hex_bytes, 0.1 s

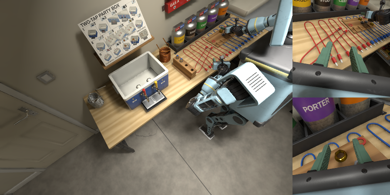R 652 1008 1284, -24 38 89, 97 -1 26, 51. L 429 895 768, 6 37 93, 100 -1 -6, 41. Base. Camera 1079, -14 87 46, 99 16 0

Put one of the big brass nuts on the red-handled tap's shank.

79C7E786E800800800949800800800800800800A14800800800
